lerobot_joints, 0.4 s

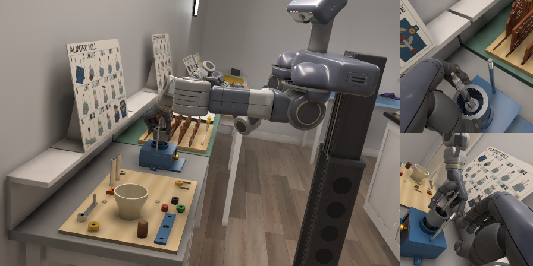R joints 58 48 -28 84 98 -102 -58, 471 -283 216, 22 48 -85, 31 79 53, 20, tips 15 30 124, 21 64 125, 4 64 125, -12 65 122, -28 67 109. L joints 13 90 -97 81 77 -46 56, 518 -117 134, -19 -31 -93, -90 44 4, 50, tips 15 -14 124, 24 -78 125, 6 -78 125, -10 -43 55, -22 -42 51. Torso joints 588. Base. Camera 272 1210 549, 7 -95 -29, -99 -11 13
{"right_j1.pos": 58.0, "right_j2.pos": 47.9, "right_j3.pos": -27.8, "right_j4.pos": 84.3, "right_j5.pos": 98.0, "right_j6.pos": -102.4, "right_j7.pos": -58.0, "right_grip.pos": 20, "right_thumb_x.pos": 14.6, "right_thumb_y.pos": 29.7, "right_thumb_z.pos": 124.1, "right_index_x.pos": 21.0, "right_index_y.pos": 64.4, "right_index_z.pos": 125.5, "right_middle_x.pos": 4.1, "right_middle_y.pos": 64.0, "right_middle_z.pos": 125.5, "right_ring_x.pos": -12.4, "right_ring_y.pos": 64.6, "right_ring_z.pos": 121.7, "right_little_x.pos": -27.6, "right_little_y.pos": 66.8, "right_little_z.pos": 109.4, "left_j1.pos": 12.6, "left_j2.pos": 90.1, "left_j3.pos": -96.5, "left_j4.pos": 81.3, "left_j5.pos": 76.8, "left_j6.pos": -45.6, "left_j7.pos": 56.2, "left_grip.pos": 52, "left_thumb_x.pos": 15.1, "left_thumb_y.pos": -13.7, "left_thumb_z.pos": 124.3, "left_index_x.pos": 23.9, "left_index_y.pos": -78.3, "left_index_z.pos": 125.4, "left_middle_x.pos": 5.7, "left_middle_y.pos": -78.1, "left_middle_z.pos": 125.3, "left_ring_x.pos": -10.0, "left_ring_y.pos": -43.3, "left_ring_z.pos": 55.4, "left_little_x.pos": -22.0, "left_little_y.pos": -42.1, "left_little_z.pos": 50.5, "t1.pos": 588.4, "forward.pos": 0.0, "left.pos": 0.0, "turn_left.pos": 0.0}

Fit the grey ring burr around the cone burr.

{"right_j1.pos": 58.0, "right_j2.pos": 47.8, "right_j3.pos": -27.8, "right_j4.pos": 84.3, "right_j5.pos": 98.0, "right_j6.pos": -102.4, "right_j7.pos": -58.0, "right_grip.pos": 21, "right_thumb_x.pos": 14.7, "right_thumb_y.pos": 29.4, "right_thumb_z.pos": 124.2, "right_index_x.pos": 21.0, "right_index_y.pos": 64.4, "right_index_z.pos": 124.7, "right_middle_x.pos": 4.1, "right_middle_y.pos": 64.8, "right_middle_z.pos": 124.7, "right_ring_x.pos": -12.4, "right_ring_y.pos": 64.6, "right_ring_z.pos": 121.8, "right_little_x.pos": -27.6, "right_little_y.pos": 67.4, "right_little_z.pos": 109.2, "left_j1.pos": 10.3, "left_j2.pos": 90.0, "left_j3.pos": -96.5, "left_j4.pos": 77.9, "left_j5.pos": 80.3, "left_j6.pos": -49.2, "left_j7.pos": 53.3, "left_grip.pos": 36, "left_thumb_x.pos": 16.8, "left_thumb_y.pos": -40.5, "left_thumb_z.pos": 119.2, "left_index_x.pos": 22.7, "left_index_y.pos": -64.7, "left_index_z.pos": 123.3, "left_middle_x.pos": 6.3, "left_middle_y.pos": -63.7, "left_middle_z.pos": 121.3, "left_ring_x.pos": -10.1, "left_ring_y.pos": -43.6, "left_ring_z.pos": 55.3, "left_little_x.pos": -21.2, "left_little_y.pos": -41.2, "left_little_z.pos": 51.0, "t1.pos": 588.4, "forward.pos": 0.1, "left.pos": 0.0, "turn_left.pos": 0.0}
